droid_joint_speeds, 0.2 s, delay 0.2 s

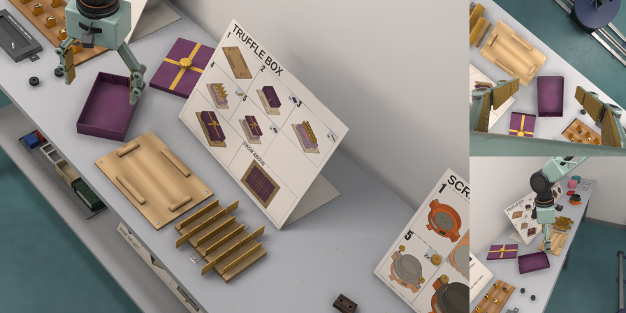R joints -1 43 88 -1 50 -29, 881 6 177, -2 -1 -100, -50 87 0, 150. Torso joints 167. Camera 188 -1094 1491, 47 44 -77, 75 -66 8

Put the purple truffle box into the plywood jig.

[-0.12, 0.30, -0.25, 0.00, -0.05, -0.09, 0.15, 0.000]
